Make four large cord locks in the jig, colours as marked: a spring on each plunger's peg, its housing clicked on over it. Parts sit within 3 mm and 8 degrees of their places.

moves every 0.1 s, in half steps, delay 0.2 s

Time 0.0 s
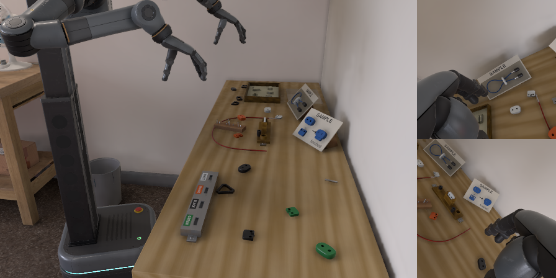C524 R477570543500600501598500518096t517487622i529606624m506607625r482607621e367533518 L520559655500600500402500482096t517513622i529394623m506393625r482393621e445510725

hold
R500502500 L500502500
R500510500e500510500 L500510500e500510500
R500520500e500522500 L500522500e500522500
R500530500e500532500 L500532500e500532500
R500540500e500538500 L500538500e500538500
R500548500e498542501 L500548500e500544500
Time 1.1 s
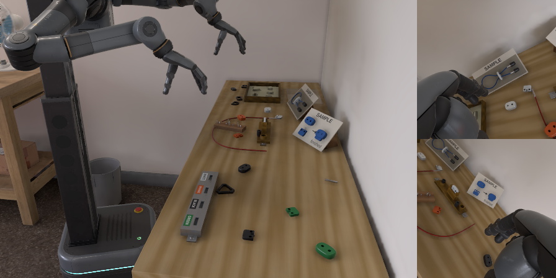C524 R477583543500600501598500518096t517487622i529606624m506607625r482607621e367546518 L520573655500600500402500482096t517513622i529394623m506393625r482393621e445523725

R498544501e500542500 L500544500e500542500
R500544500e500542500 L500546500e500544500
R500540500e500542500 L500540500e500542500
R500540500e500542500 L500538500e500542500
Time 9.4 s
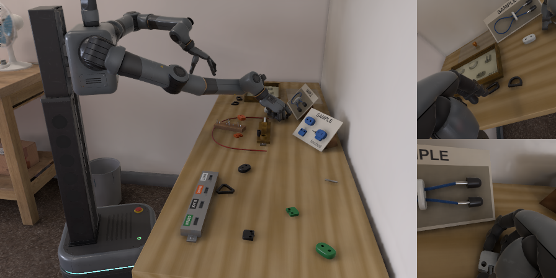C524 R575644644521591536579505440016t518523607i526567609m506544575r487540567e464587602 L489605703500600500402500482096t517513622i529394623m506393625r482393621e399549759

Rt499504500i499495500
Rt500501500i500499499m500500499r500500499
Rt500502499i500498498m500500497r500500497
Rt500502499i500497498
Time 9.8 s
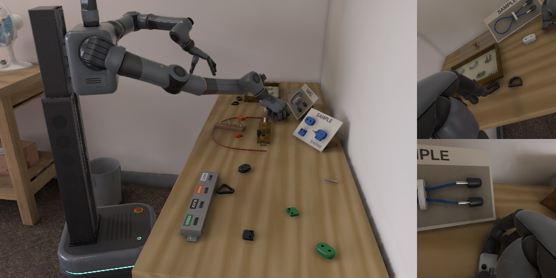C524 R575644645522591537580505440012t518525607i525563610m506544575r487540567e464587602 L489605703500600500402500482096t517513622i529394623m506393625r482393621e399549759

Rt500504499i500495498m500500497r500500497
Rm500500497r500500497
Rm500500497r500500497
Rm500500497r500500497
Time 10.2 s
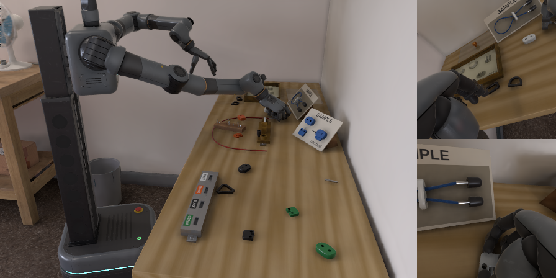C524 R575644645521591537579506440012t518526607i525564609m506544572r487540564e464587602 L489605703500600500402500482096t517513622i529394623m506393625r482393621e399549759

R499500496
R500490493m500500497r500501497
R497472485t500501499i500495498m500500497
R490450473i500496499m500500498r500501499e507520431
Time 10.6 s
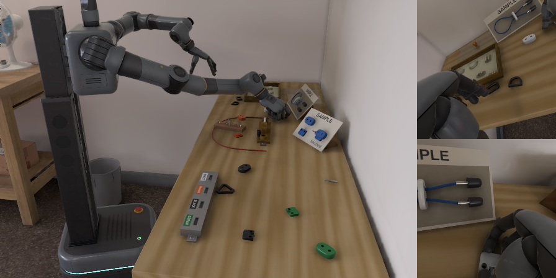C524 R575644644521591536579506440011t518526608i525564609m506544569r487540560e464588600 L489606703500600500402500482096t517513622i529394623m506393625r482393621e399549759

R481432457m500500501r500500501
R477424443r500500502
R473426431
R469434426i500496498
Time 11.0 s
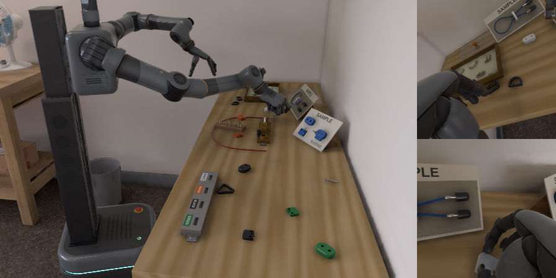C524 R572633637522591536579505439011t518526608i525563609m506544567r487541559e465593583 L489605703500600500402500482096t517513622i529394623m506393625r482393621e399549759

R466444418t500502499m500500499r500500499
R463456411i500495498
R460468406m500500498r500501498e470512416
R460480403e462510416
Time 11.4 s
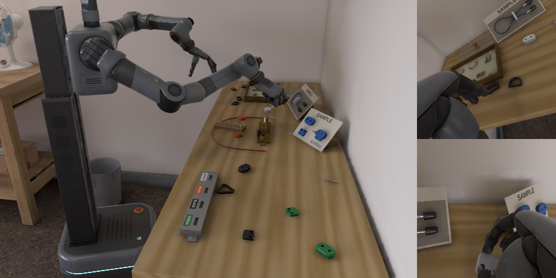C524 R565619620522591536579505439011t518526608i525563609m506544567r487541560e461597566 L489605703500600500402500482096t517513622i529394623m506393625r482393621e399549759

R459488401e457512423
R459494401e452512426
R459498401e449510428
R459502401e444506432
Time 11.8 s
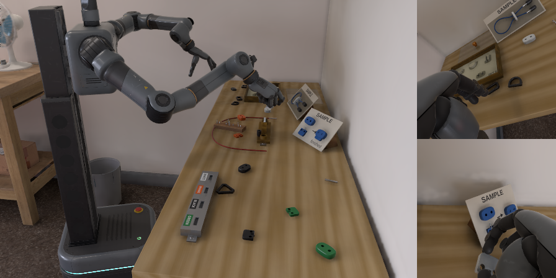C524 R556615599522590537579506439011t518526608i525563609m506544566r487542558e451600548 L489605703500600500402500482096t517513622i529394623m506393625r482393621e399549759

R460508403e440504437
R460516406500502500500t500501499i500497499e437502442
R461526407m500500501r500499501
R463536411
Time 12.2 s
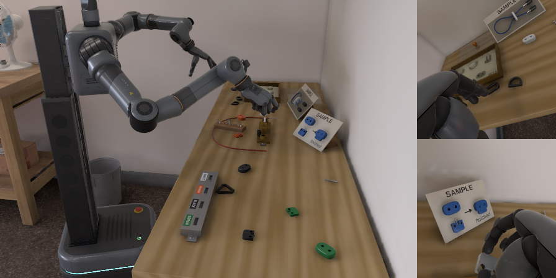C524 R548617578521590537579506439011t518526608i525563609m506544566r487542558e438601534 L489605703500600500402500482096t517513622i529394623m506393625r482393621e399549759

R467548416m500500502r500499502
R469560422
R471566432i500496498
R475566441t500502498r500501499
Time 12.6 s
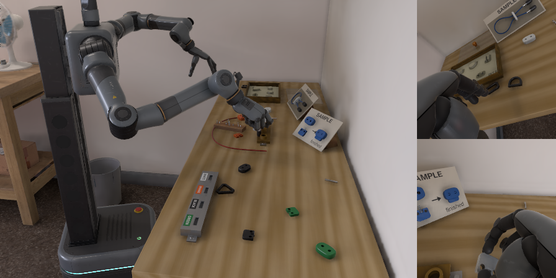C524 R540626558522590537579506439011t518526608i525563609m506544567r487541560e424602526 L489605703500600500402500482096t517513622i529394623m506393625r482393621e399549759

R482558454t500504498i499494498m500500499
R488546469m500500498r500501498e477502492
R493534483
R495524493t501502499i500495498
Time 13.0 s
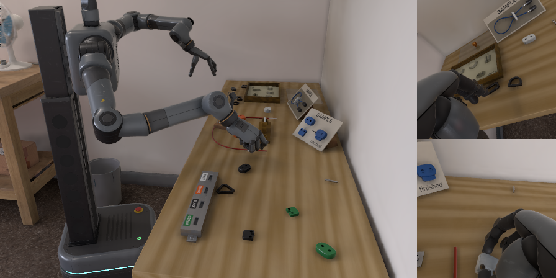C524 R535639547521590537579507439011t517526608i525563610m506544567r487542559e416604524 L489605703500600500402500482096t517513622i529394623m506393625r482393621e399549759

R499516498i500496498m500500501r500499501
R500512500m500500502r500499502
R501508502t500502499
hold
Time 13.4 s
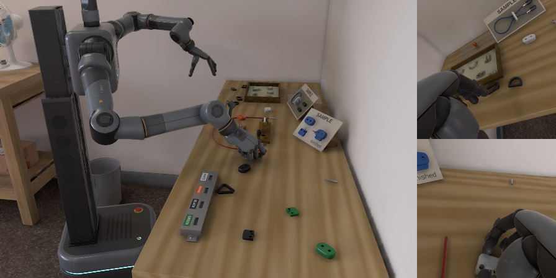C524 R534644545522590537579506438011t518526608i525563610m506544566r487542559e415605525 L489605703500600500402500482096t517513622i529394623m506393625r482393621e399549759

hold
hold
R500502500i500495498
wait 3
R500500500
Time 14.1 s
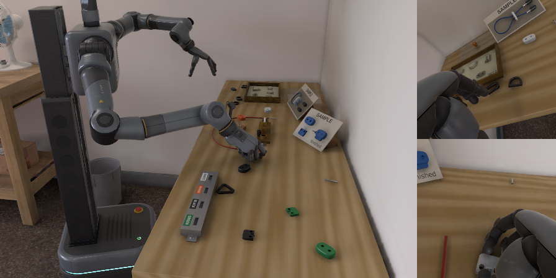C524 R534644545521590537579506438011t518526608i525563610m506544568r487541560e415605525 L489605703500600500402500482096t517513622i529394623m506393625r482393621e399549759

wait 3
Ri500497499
Rt500501500i500499500
Rt500499500i500501500
Rt500498500i500502500
Rt500497500i500503500
Rt500494500i501507499m500500502r500499502
Ri501507499m500500505r500499504
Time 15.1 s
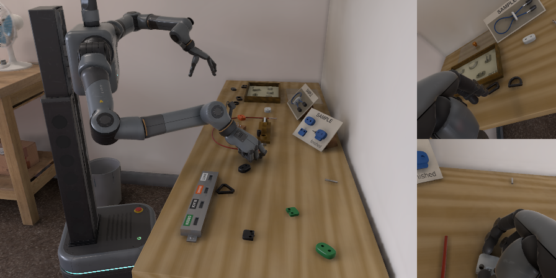C524 R534644545521590537579506438012t518525608i526565610m506544568r487541560e415605525 L489605703500600500402500482096t517513622i529394623m506393625r482393621e399549759

Rt500497499m500500505r500499505
Rm500500504r500500504
Rm500500503
R500498500t500499500i500502500
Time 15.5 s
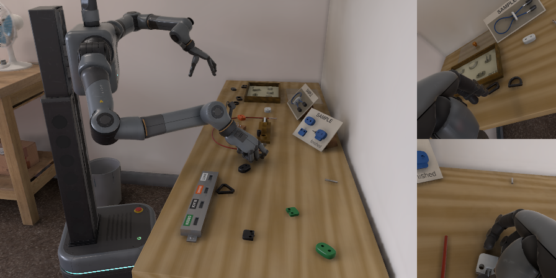C524 R534644545522590537579506438021t518520608i526572609m506544573r487540565e415605525 L489605703500600500402500482096t517513622i529394623m506393625r482393621e399549759

R499492498r500500501
R496482498
R495470496497496500500
R497458495493492497500
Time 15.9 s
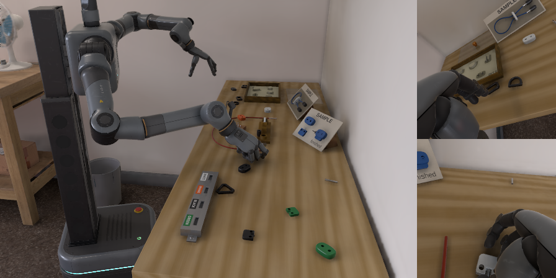C524 R534643545522590537579506438023t518519607i526574609m506544575r487540566e415604524 L489605703500600500402500482096t517513622i529394623m506393625r482393621e399549759

R498454497488488497500
R497460502482484496500t500498500i500502500
R498468501478478493500
R498474504475474493500i500501500
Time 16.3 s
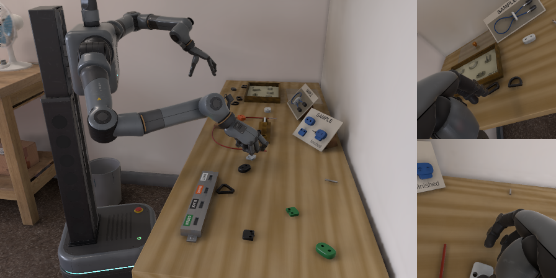C524 R533634544521592532583501444023t518519607i526574609m506544575r487540567e414600521 L489605703500600500402500482096t517513622i529394623m506393625r482393621e399549759

R498480504475474493500
R498486504475474493500
R498490504475474493500
R498492504475474493500
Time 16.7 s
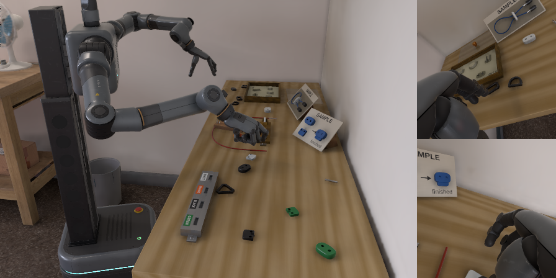C524 R533629544521596519591487461026t517517607i527575609m506544575r487540567e413595517 L489605703500600500402500482096t517513622i529394623m506393625r482393621e399549759

R498494504475474493500
R495496503475474493500
R495496503475474493500e494472485
R498498504475474493500
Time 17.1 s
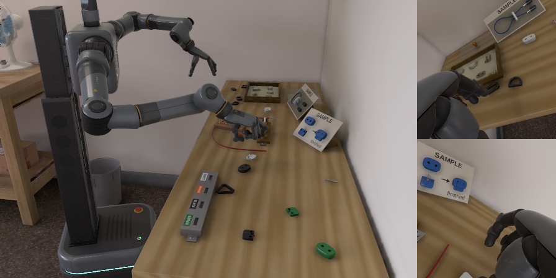C524 R532628545524597504596477484026t517517607i527575609m506544575r487540567e412591515 L489605703500600500402500482096t517513622i529394623m506393625r482393621e399549759

R498500504475474493500
R496500505475474493500
R496500505475474493500
R497502502475474493500
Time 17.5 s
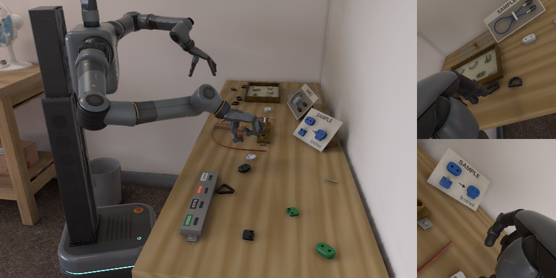C524 R532628545530595491595471508026t517517607i527575609m506544575r487540567e411586512 L489605703500600500402500482096t517513622i529394623m506393625r482393621e399550759

R497502502475474493500
R497504502475474493500
R497506502474474494500
R495508503475474493500
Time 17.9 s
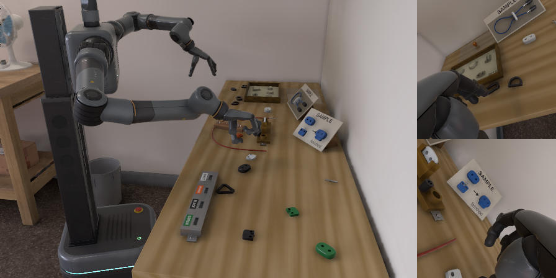C524 R531628545538591480590470533026t517517607i527575609m506544575r487540567e410582511 L489605703500600500402500482096t517513622i529394623m506393625r482393621e399550759

R495508503475472493500
R497512502475474493500
R497516502475474493500
R495522503475474493500
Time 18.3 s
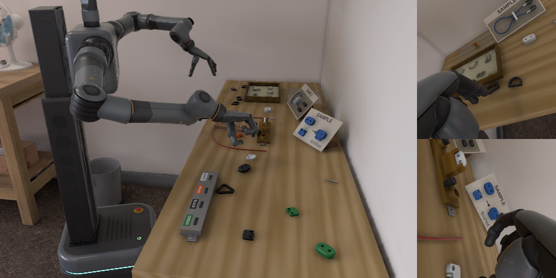C524 R530629546547584472579474556026t517517607i527575609m506544575r487540567e409578509 L489605703500600500402500482096t517513622i529394623m506393625r482393621e399550759

R496522501478476493500
R496522501481480494500
R498516501485486496500
R498510501490490497500
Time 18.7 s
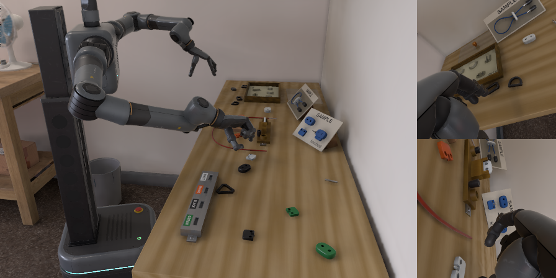C524 R530634546557575468565482573026t517517607i527575609m506544575r487540567e408578509 L489605703500600500402500482096t517513622i529394623m506393625r482393621e399550759

R500504500
hold
hold
R500502500
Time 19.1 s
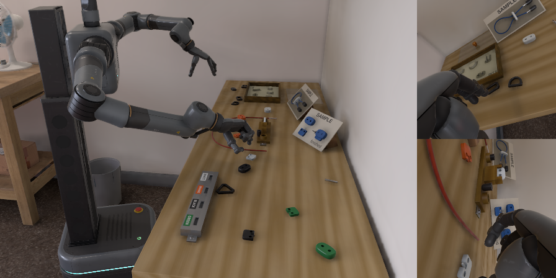C524 R530636546561572467560485578026t517517607i527575609m506544575r487540567e408579510 L489605703500600500402500482096t517513622i529394623m506393625r482393621e399550759

R502508499t500501500i500498500
R505518497t500504500i500496499m500500498r500500498
R509526491498498501500t500501500i500499500m500499500r500499500
R510530490t500501500m500500501r500500501
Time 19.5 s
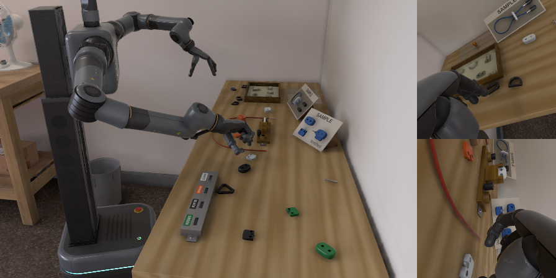C524 R530637546561572467560485578024t517518607i526574609m506544575r487540566e409581510 L489605703500600500402500482096t517513622i529394623m506393625r482393621e399550759

R510524493m500500501r500500501
R507518495
R505512497
R503508498
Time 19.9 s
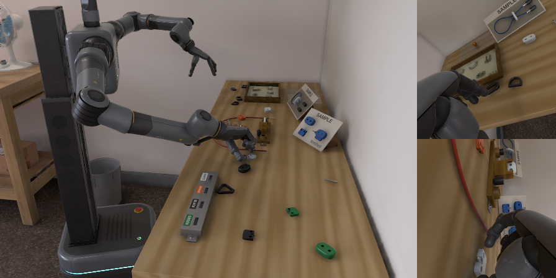C524 R532643544561572467560486579023t517519607i526574609m506544575r487540567e410584511 L489605703500600500402500482096t517513622i529394623m506393625r482393621e399550759

hold
hold
Rt501502501i500497500
Rt500504501i499495500
hold
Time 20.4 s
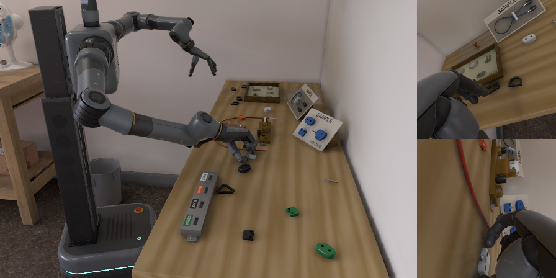C524 R533644544561572467560486579022t517520607i526574609m506544575r487540567e411584512 L489605703500600500402500482096t517513622i529394623m506393625r482393621e399550759

Rt500504500i499495500
Ri500495500
Rt501501500i500498500
Rt501499499i500499499m500500499r500500499
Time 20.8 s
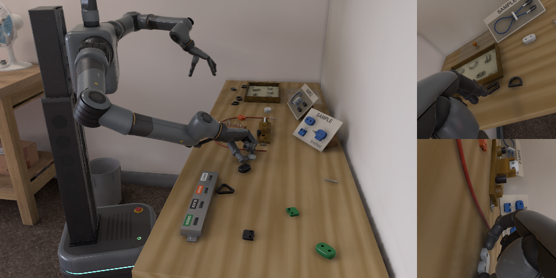C524 R533644544561572467560486579016t517523608i526569609m506544575r487540567e411585512 L489605703500600500402500482096t517513622i529394623m506393625r482393621e399550759

Rt501501499i500497499m500500497r500500497
hold
Rt501503499i500496499m500500497r500500497
Rt501503499i500496499m500500497r500500497
Rt500503499m500500497r500500497
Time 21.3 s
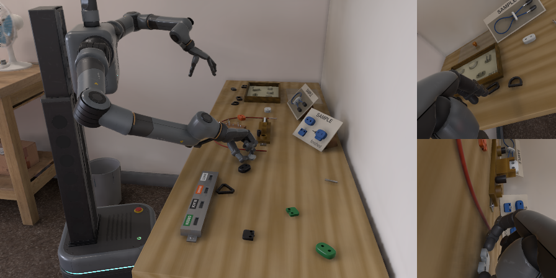C524 R533644544561572467560486579015t517524607i526567609m506544572r487540564e411585512 L489605703500600500402500482096t517513622i529394623m506393625r482393621e399550759

Ri500495499m500500497r500500497
R499502498m500500497r500500497
R499494498500502500500
R499482498503502500500m500500497r500501498
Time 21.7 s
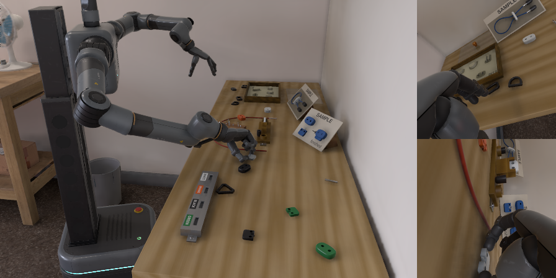C524 R533644544561572467560486579014t517524607i526567609m506544568r487540560e411585512 L489605703500600500402500482096t517513622i529394623m506393625r482393621e399550759

R497468495506506498500i500496499m500501498
R494458492512510496500t501501500i500497499m500501500r500501500
R489458488518516494500m500500502r500501502
R487458485523522494500r500500502
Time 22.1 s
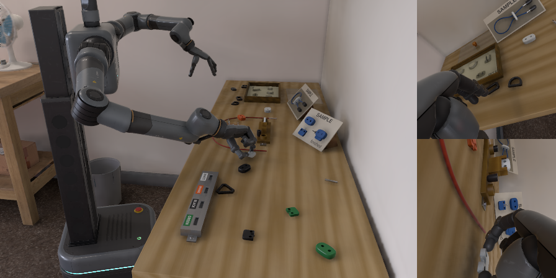C524 R532638543560574468563481575015t517525608i526567609m506545566r487541558e408582511 L489605703500600500402500482096t517513622i529394623m506393625r482393621e399550759

R484462482524526493500t500501499m500499502r500500502
R483466480526526491500
R482474478526526491500
R482478478526526491500
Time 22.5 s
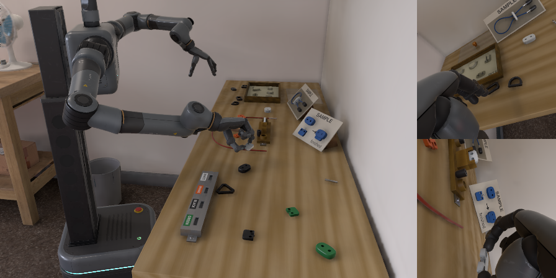C524 R529629539558576471574465558014t517524608i526567609m506544568r487541561e400589512 L489605703500600500402500482096t517513622i529394623m506393625r482393621e399550759

R482482478527526493500
R483484480527526493500
R483488480526526491500
R483490480526526491500
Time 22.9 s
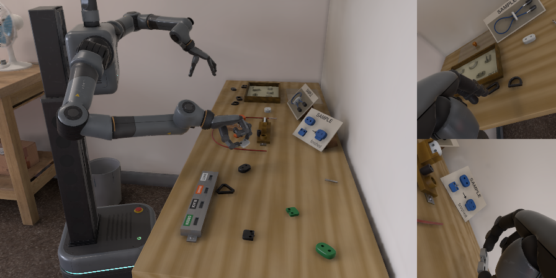C524 R525625535557578476581451533014t517524608i526567609m506544568r487542561e392599518 L489605703500600500402500482096t517513622i529394623m506393625r482393621e399550759

R483492480524526493500
R482494481525526494500
R483496480527526493500
R483498480526526491500
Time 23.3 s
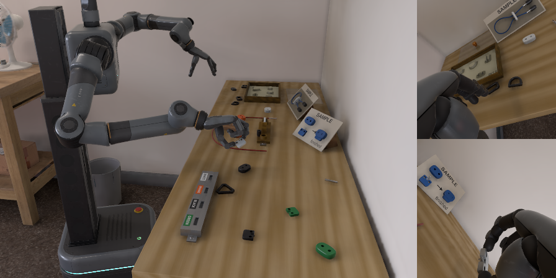C524 R521623531557580480582443507014t517524608i526567609m506544568r487542561e386610527 L489605703500600500402500482096t517513622i529394623m506393625r482393621e399550759

R483498480526526491500
R483498480526526491500e490532549
R482502481527526493500e494530546
R482502481527526493500e497532551
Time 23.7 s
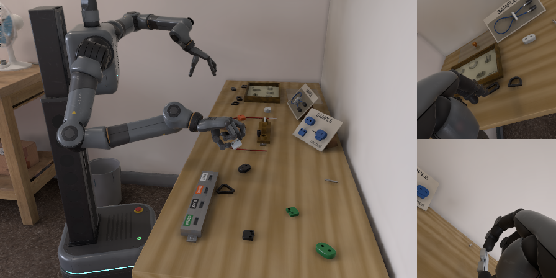C524 R518622526559579485577439479014t517524608i526567609m506544568r487542561e384618538 L489605703500600500402500482096t517513622i529394623m506393625r482393621e399549759

R482502481527526493500
R483498480524526493500
R483500480524526493500
R482502478527526493500
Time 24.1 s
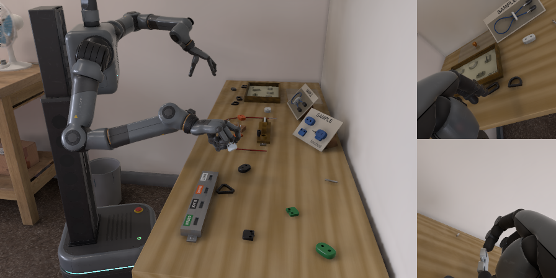C524 R514622522561579489566442452014t517524608i526567609m506544568r487542561e384625549 L489605703500600500402500482096t517513622i529394623m506393625r482393621e399549759

R482502481527526493500
R482502481527526493500e507510530
R483502480527526493500e502504513
R483502480524526493500e499502506
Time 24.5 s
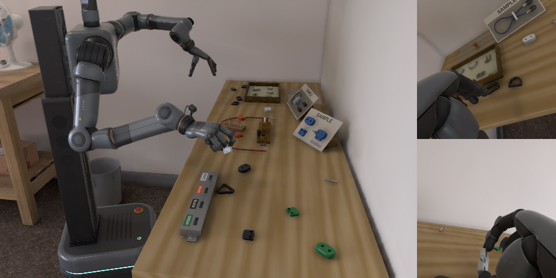C524 R510622518563577494552452429014t517524608i526567609m506544568r487542561e385628558 L489605703500600500402500482096t517513622i529394623m506393625r482393621e399549759

R482502481526526491500e501502504
R482504481527526493500e500500500
R483506480527526493500e500498497
R483508480527526493500e499498496
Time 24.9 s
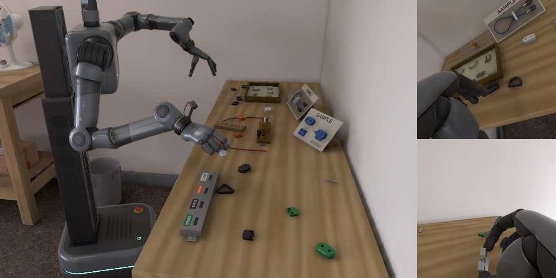C524 R506623514567574496534465412014t517524608i526567609m506544568r487542561e385629559 L489605703500600500402500482096t517513622i529394623m506393625r482393621e399549759

R482510481525526494500e499498496
R483510483524526493500e499498491
R484510482526526491500e500498493
R483514480527526493500e507502503
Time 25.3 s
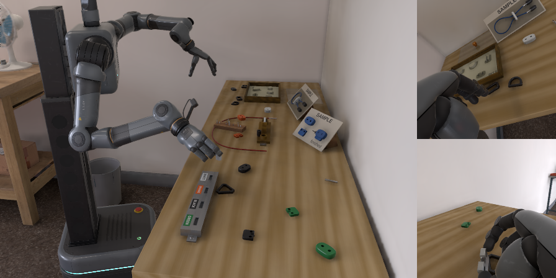C524 R503625510570571497514483402014t517524608i526567609m506544568r487542561e385628558 L489605703500600500402500482096t517513622i529394623m506393625r482393621e399549759

R482516481527526493500e503500498
R483518483527524493500e502500499
R483518483524522493500e506502505
R487518485521522495500e504502502
